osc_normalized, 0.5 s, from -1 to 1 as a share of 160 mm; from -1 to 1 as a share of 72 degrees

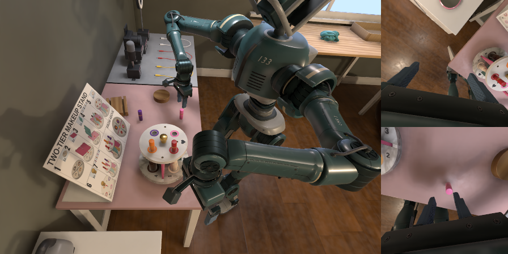R 292 -206 131, -1 0 -100, 5 -100 0, 40. L 513 338 324, 0 0 -100, 0 -100 0, 110. Base. Camera 664 507 836, -35 -57 -74, -89 45 8

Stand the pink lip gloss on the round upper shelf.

[-0.045, -0.041, -0.119, 0.002, -0.004, 0.011, 0.28, 0.000, 0.000, 0.000, 0.000, 0.000, 0.000, -1.00, 0.000, 0.000, 0.000]
